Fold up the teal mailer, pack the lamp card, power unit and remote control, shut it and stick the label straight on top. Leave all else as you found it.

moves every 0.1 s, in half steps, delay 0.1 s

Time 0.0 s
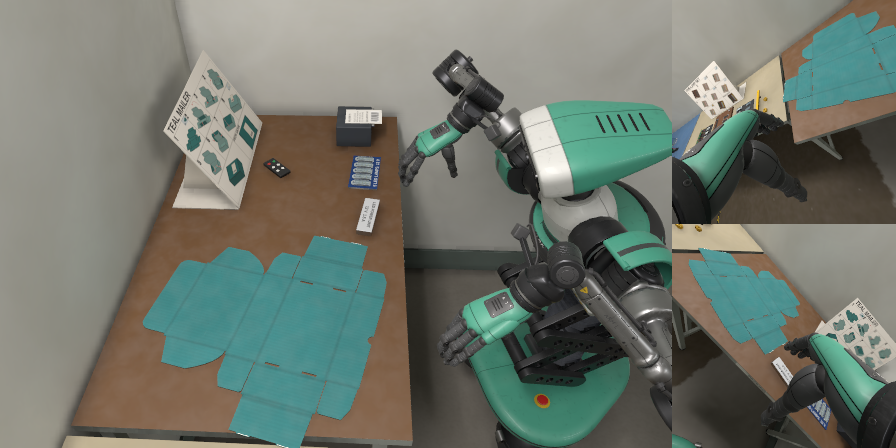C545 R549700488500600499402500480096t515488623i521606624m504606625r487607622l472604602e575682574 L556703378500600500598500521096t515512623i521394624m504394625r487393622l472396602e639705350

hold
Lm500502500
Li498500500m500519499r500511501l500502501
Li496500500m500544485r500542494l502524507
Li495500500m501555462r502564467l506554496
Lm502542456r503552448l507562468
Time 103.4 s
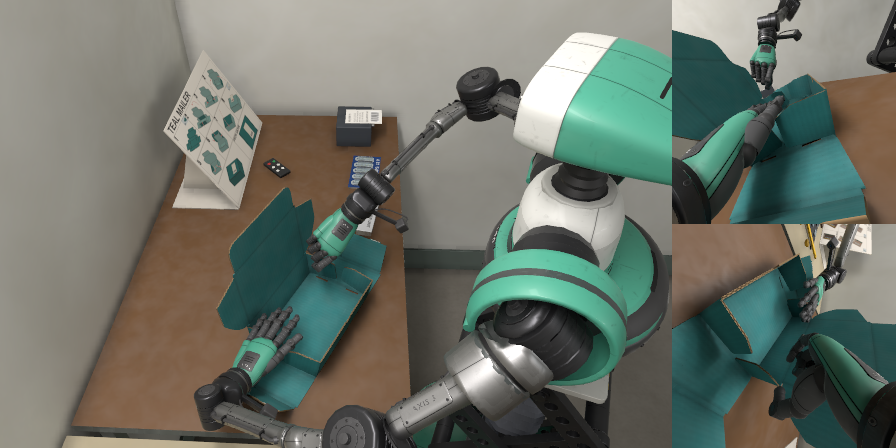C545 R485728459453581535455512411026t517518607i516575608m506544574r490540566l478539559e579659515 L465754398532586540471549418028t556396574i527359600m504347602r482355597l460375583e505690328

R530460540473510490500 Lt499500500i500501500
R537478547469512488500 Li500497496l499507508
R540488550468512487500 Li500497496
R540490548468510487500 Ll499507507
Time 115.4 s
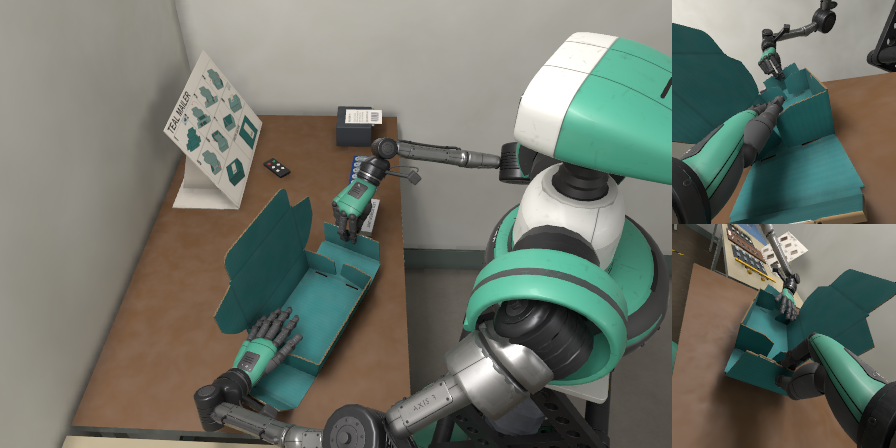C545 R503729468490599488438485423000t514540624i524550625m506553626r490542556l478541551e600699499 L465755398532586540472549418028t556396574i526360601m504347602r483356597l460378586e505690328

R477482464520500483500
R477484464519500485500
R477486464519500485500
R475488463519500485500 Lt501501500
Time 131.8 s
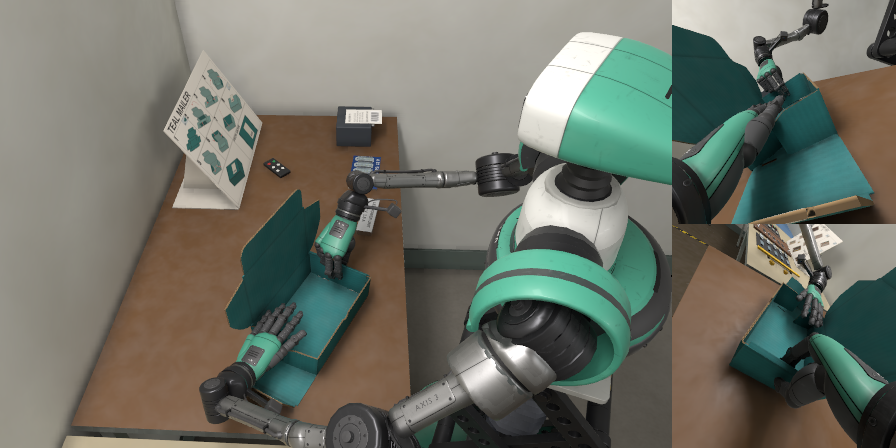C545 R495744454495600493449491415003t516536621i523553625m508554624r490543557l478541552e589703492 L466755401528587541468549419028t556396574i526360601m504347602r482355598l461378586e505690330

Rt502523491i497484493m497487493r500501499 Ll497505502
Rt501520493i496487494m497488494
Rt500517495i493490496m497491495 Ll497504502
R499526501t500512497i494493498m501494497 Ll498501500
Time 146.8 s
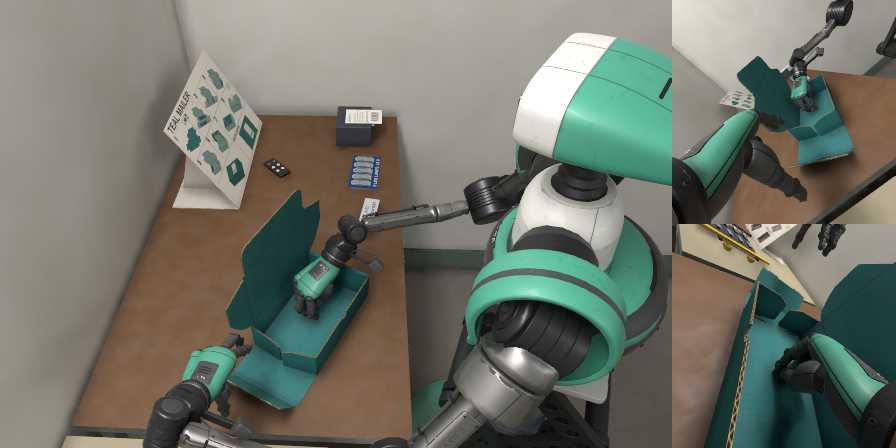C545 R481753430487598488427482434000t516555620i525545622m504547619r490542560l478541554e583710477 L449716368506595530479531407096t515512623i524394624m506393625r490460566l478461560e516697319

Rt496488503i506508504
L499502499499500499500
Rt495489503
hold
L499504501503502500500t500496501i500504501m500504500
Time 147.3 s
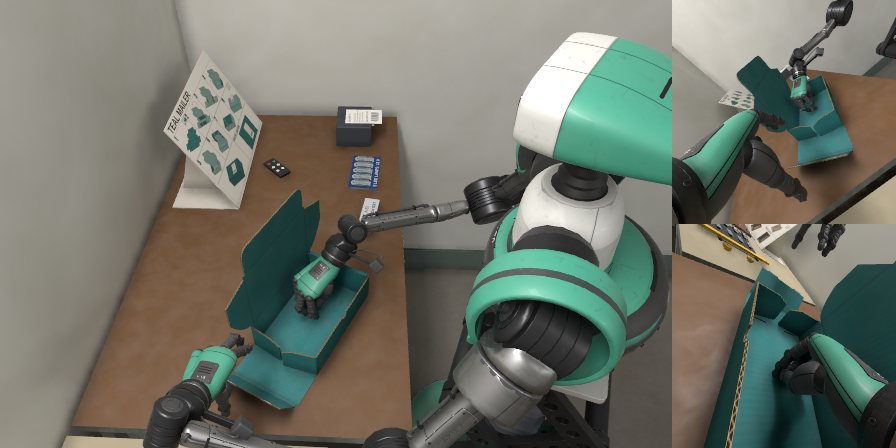C545 R481753430486598488427482434000t516554619i524544622m504546619r490542560l478541554e583710477 L449717367507595530479531407096t515512623i524394624m506393625r490460566l478461560e516698321

Ri506509504 L498520504504504499500t500491501i500509501m500510500
Rt494489503 L500538506509506497500t500489501i500512501m500512500e500500497
L498546507509506497500t500488500i500512500m500512500e500500497
L500546506510506499500t500488500i500511500m500512500
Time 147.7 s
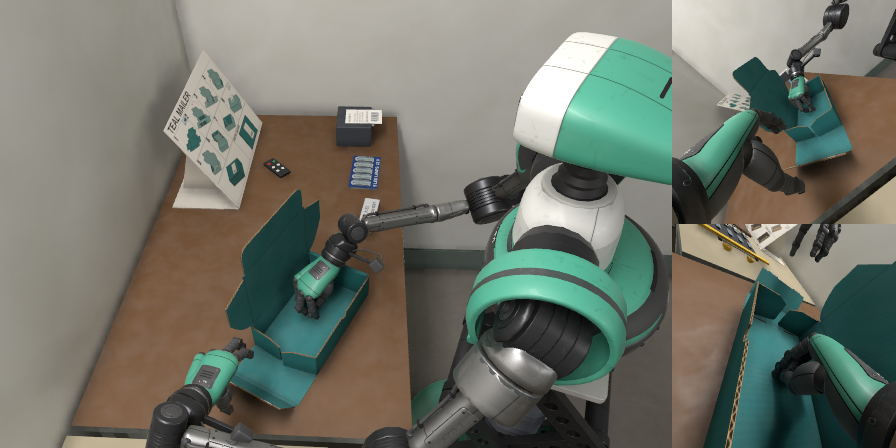C545 R481753430486598488427482434000t516554619i525544623m504546619r490542560l478541554e583710477 L449723369509594534476535409079t515500624i524407626m506406625r490460566l478461560e516698321

Rt493490503 L501544507511506497500t500488500i500511500m500512500
L501544507510506496500t500486500i500512500m500512500
Ri506509503m499507504 L500544508509506497500t500487500i500511500m500512500
L501544510507506499500t500498500i500501500m500501500
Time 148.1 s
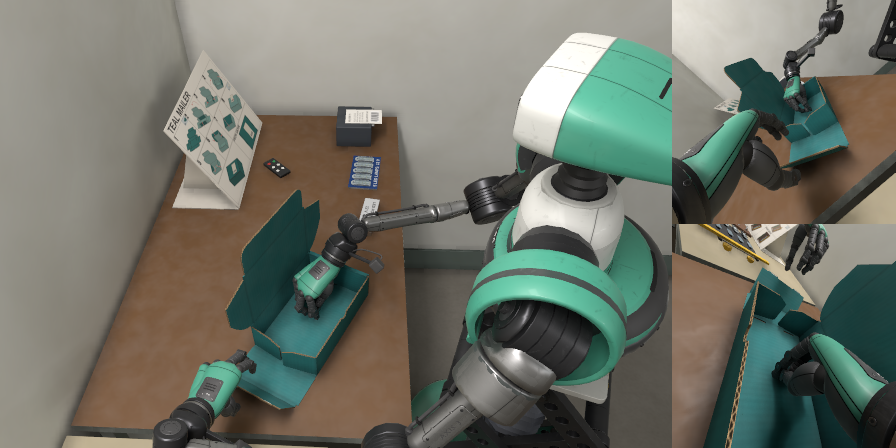C545 R481753430486598488427482434000t516554619i524544623m504546619r490542560l478541554e583710477 L450731370513591540473542413049t515485624i524421626m506421626r490460566l478461560e515699324

L504540513t501487498i499506499m500507498r500500498l501499499
Rt493490503 L505536517t500499500i500504500m500504500r500499500l501500500
L508534520500500500500t500497500r500500501
Rt493490503 L508534520t500492499i500505500m500504500r500500501
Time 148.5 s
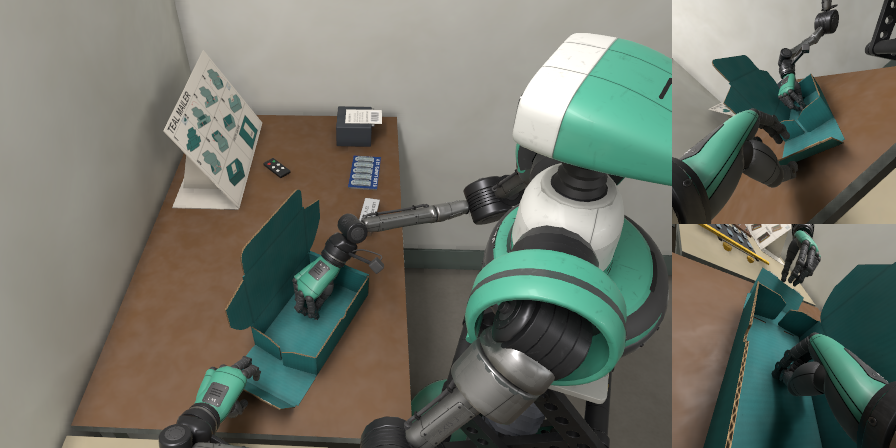C545 R481753430486598488427482434000t515554618i524544622m504546619r490542560l478541554e583710477 L452739373514590541472544415038t515479624i523426625m506426625r490460566l479461559e515700326

Rt493490503 L511534520t500501500i500501500m500501500
Rt493490502 L510530519t500501500
L504518510
hold
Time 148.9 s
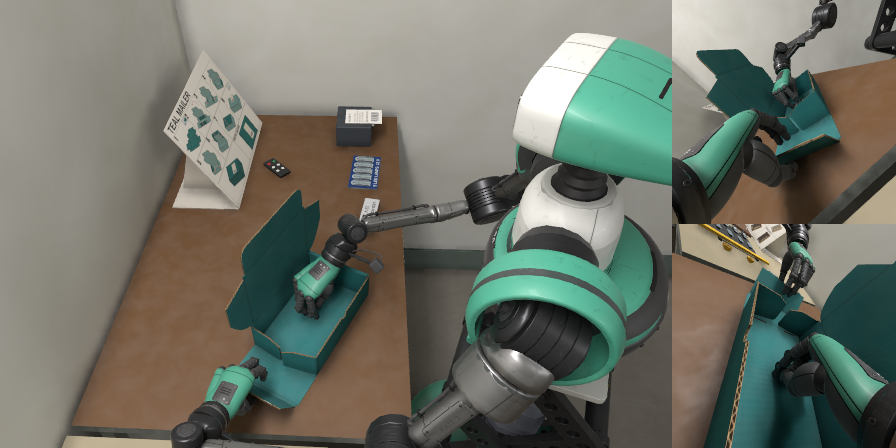C545 R481753430486598488427482434000t516553618i524544622m504546618r490542560l478541554e583710477 L454745377514590542472544415036t515478624i523428625m506427625r490460566l479461560e517702328

Rt493491503
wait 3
L497502500
hold
hold
L497500500
hold
Rt493491503m498508505 Li500501500m500501500
Rt493491503 Lt500496500i500505500m500505500
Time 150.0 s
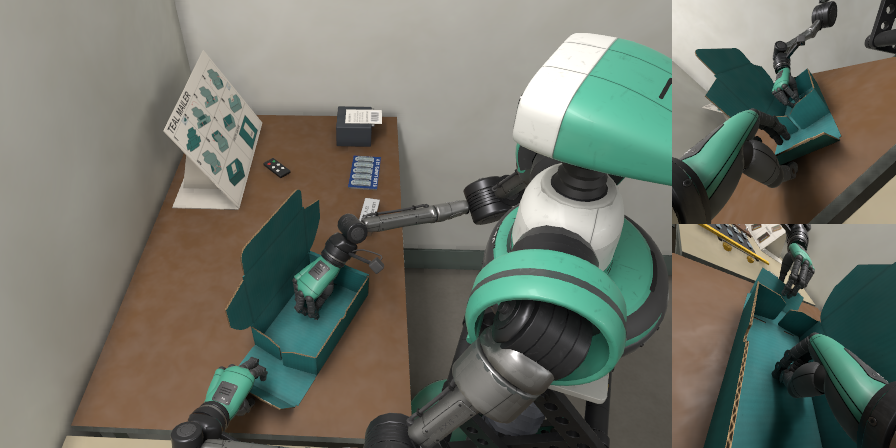C545 R481753430486598488427482434000t515553618i524544622m504545618r490542560l478541554e583710477 L453745377514590542472544415036t515479624i523428625m506427625r490460566l479461560e516702328

Rt493491502
Li500505500m500505500
Lt500497500i500505500m500505500
Lt500497500i500505500m500505500
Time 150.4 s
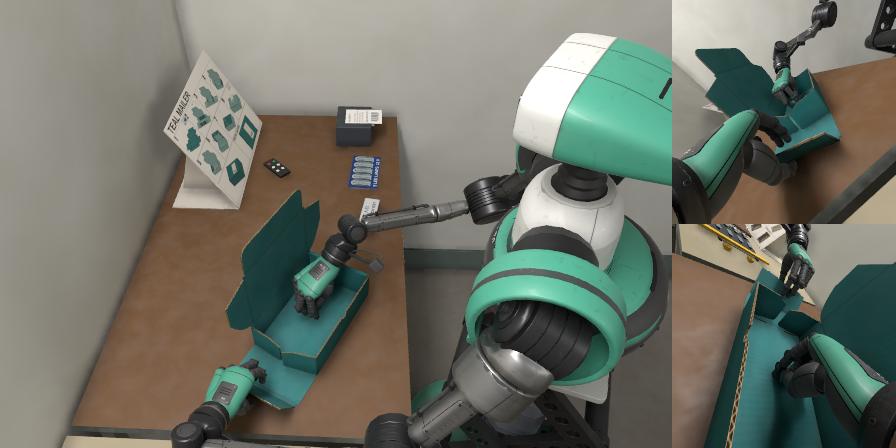C545 R481753430486598488427482434000t515553617i524544622m504545618r490542560l478541554e583710477 L453745377514590541472544415026t515475624i523434625m506434625r490460566l479461560e516702328

Rt493492503 Li500505500m500505500
Lt500497500i500505500m500505500
Lt500497500i500505500m500505500
Lt500497500i500505500m500505500
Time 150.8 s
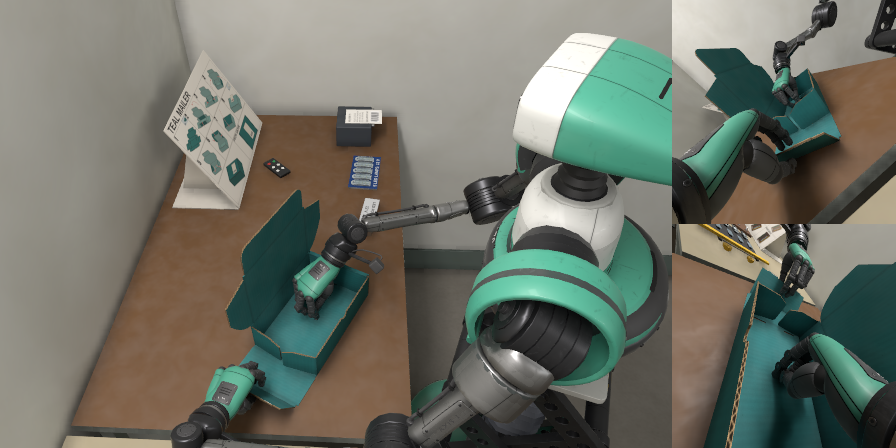C545 R481753430486598488427482434000t515553617i524544622m504545618r490542560l478541554e583710477 L453745377514590541472544415016t516471624i523440626m506440625r490460566l479461560e516702328

Rt493492502i506509504 Lt499496500i500505500m500505500
Lt499496500i500506500m500505500
Lt500496500i500506500m500505500
Lt500496501i500505500m500505500
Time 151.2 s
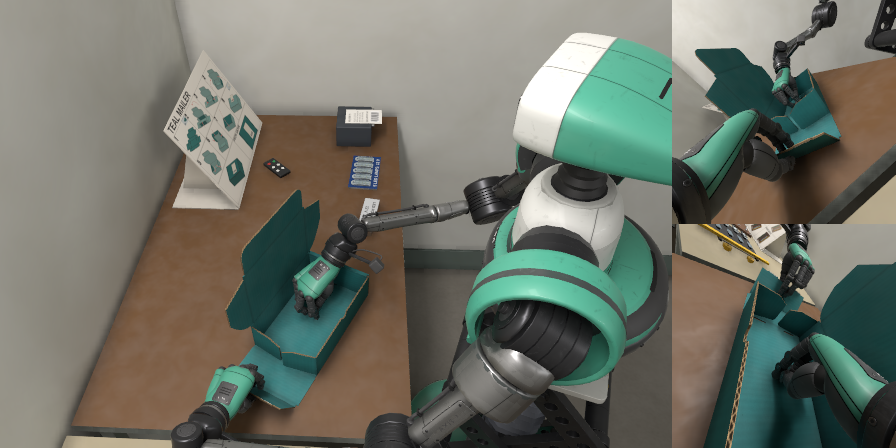C545 R481753430486598488427482434000t515553617i524544623m504545618r490542560l478541554e583710477 L453745377514590541472544415006t515467624i524446626m506446625r490460566l479461560e516702328

Lt500496501
Lt500498499i500503499m500501499
Lt502483493i498509496m499507495r500500498l500499498
Lt504470486i496514493m499514491r500500497l500500497
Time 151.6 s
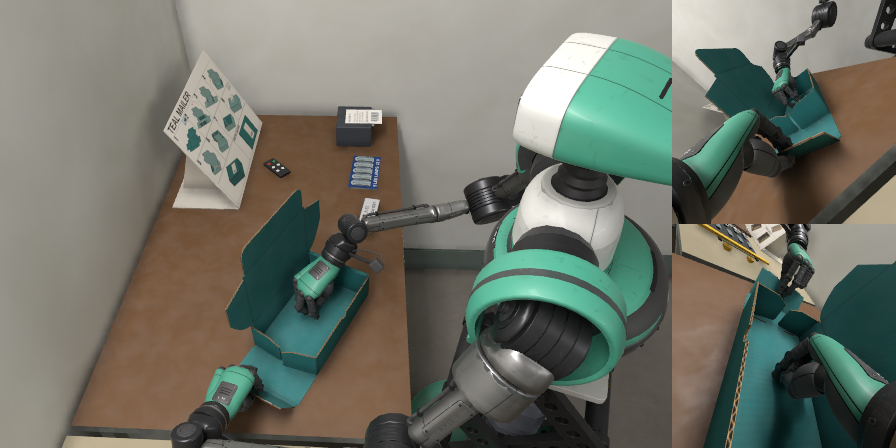C545 R481753430486598488427482434000t515553617i524544623m504545618r490542560l478541554e583710477 L453745377514590541472544415000t515464624i524451625m506448625r490460566l479461559e516702328

Lt505465481i495517491m498517489r500500497
Lt505466482r500500497l501500497
Lt506466482m500518490r500500497
Li495517491r500500497l501499498
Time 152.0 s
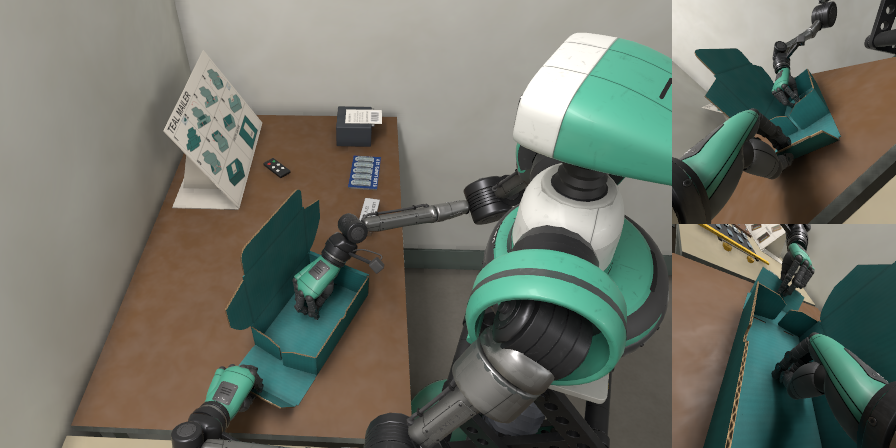C545 R481753430486598488427482434000t515553617i524544623m504545618r490542560l478541554e583710477 L453745377514590542471544415000t514462623i522452625m507449624r490460562l479461556e516702328

Lr500500497l500499498
hold
L499492501r500499497l500500498
L501476504
L504466510494500500500i494516492l500499498
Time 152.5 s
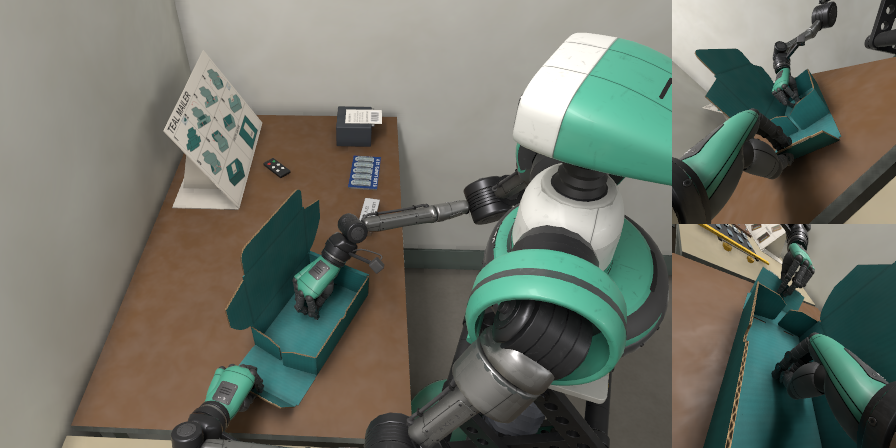C545 R481753430486598488427482434000t515553617i524544623m504545618r490542560l478541554e583710477 L454744377514590542472544415000t515463623i524452624m506449625r490459558l479460553e517702328

L507464516489500503500
L508466520483500505500r500499499
L509466521480500505500
Rm498509505 L509466521480500505500
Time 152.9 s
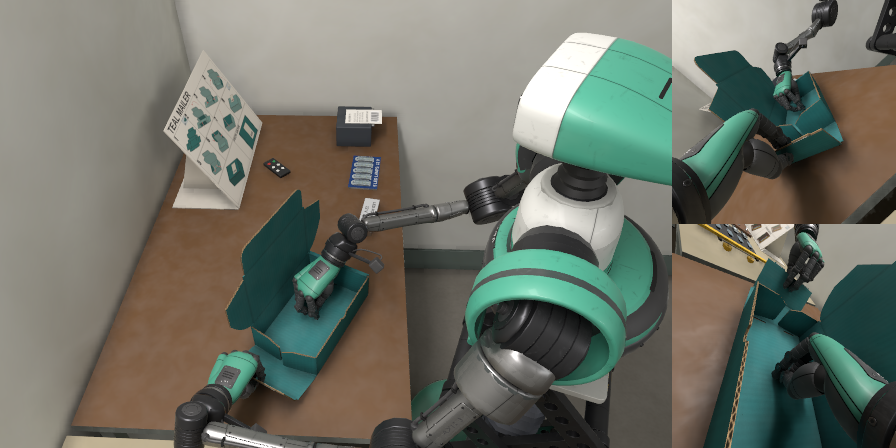C545 R481753430486598488427482434000t515553617i524544623m504545618r490542560l478541554e583710477 L455737380511594533470535411000t515462623i524452625m506449625r490459557l478459551e519703326

L511468523480500505500i494517491m498518488r499499499l500499499
Rt494493502 L512470527479500507500
Ri505509503 L513472531476500507500
L513476531476500507500
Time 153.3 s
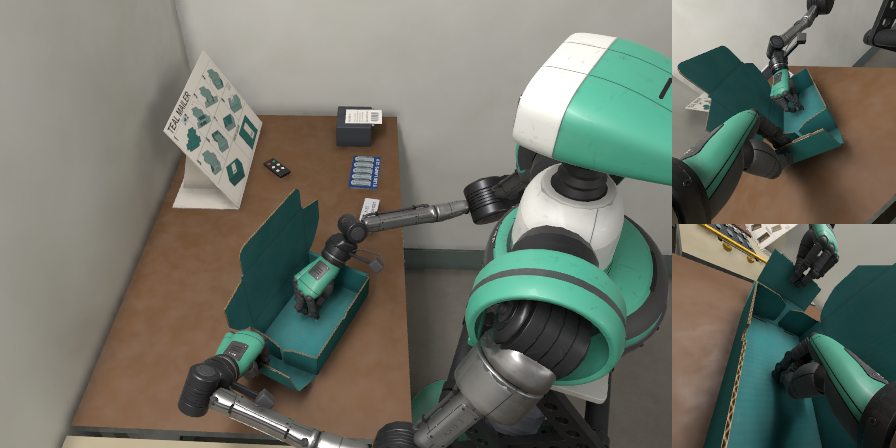C545 R481753430486598488427482434000t515553617i524544623m504545618r490542560l478541554e583710477 L458731385506598519469520407000t515462623i523452625m507449625r490458556l478458551e519703326

L513476531476500507500
L515478533476500507500
L516482534474500508500
L516484537474500508500
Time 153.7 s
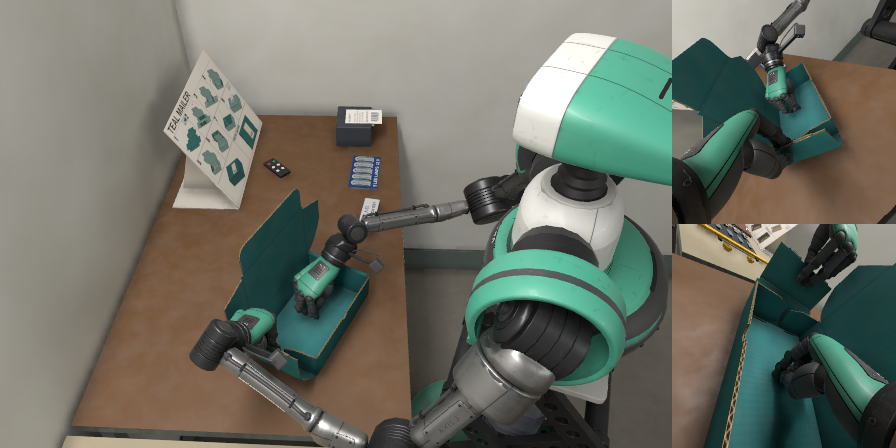C545 R481753430486598488427482434000t515553617i524544623m504545618r490542560l478541554e583710477 L461727391501600501468502405000t515462623i523452625m507449625r490458556l478458551e516701328

L518486539476500507500
L518488539479500507500
L518490536480500505500
L518492536484500504500
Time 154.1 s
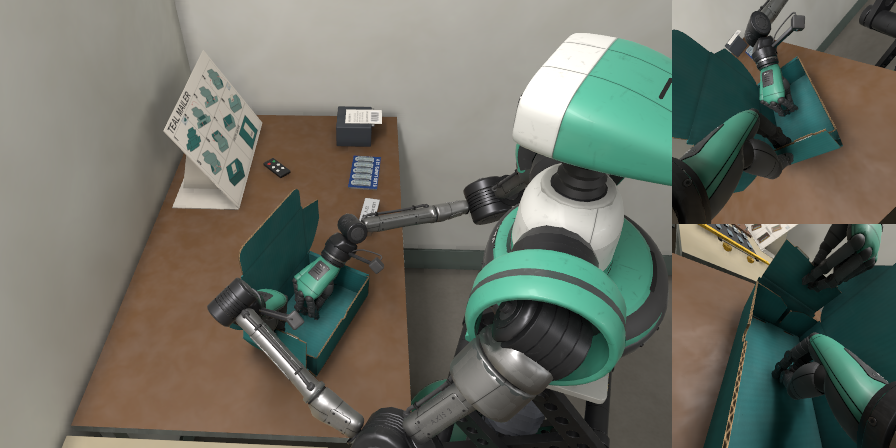C545 R481753430486598488427482434000t515553617i524544623m504545618r490542560l478541554e583710477 L465725398495599485468484406000t515462623i523452625m507449625r490458556l478458551e513700332

Rm497509506 L518496536
L515498530
L509498521
L505496514
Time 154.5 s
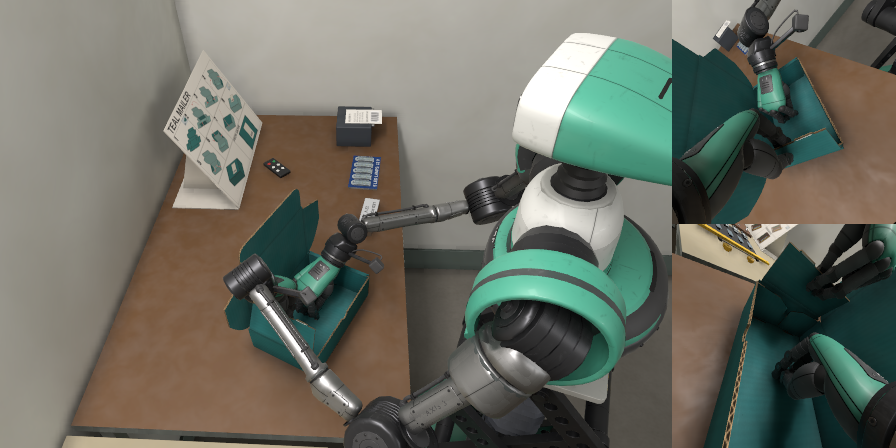C545 R481753430487598488427482434000t514553617i524544623m503546619r490542560l478541554e583710477 L468725404493598480469479407000t515462623i523452625m507449625r490458556l478458551e512700336

hold
hold
L488498479503500500500t505470486i495516492m498516490r500499500
Rm500503501 L475504454506500497500t502485495i498507497m499508496
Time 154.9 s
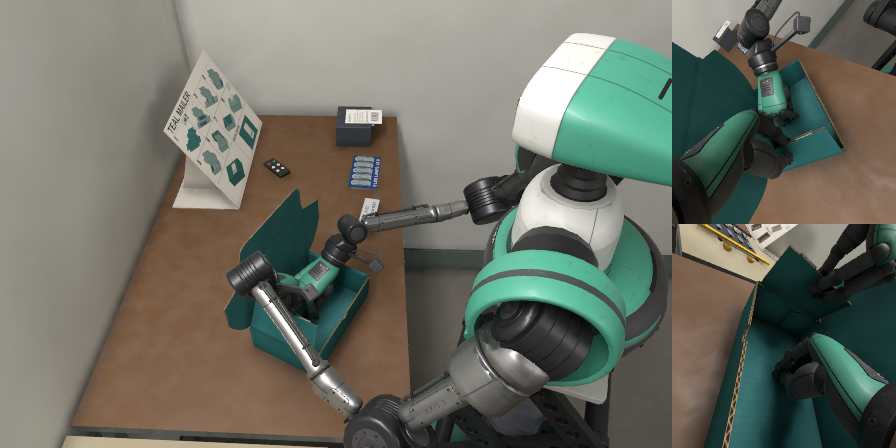C545 R481753430487598488427482434000t513552617i524544622m502551622r490542560l478541554e583710477 L468725405493598480468479407000t515462623i523452625m507449625r490458556l478458551e513700335

L466510438510498496500t500501500i500499500m501500500r500501500
L465516437516498493500t500501500m500499500r500501500
L466524438526498492500t500501500i500498500m500498500
Rm500501500 L469528441531500489500t500501500i500498500
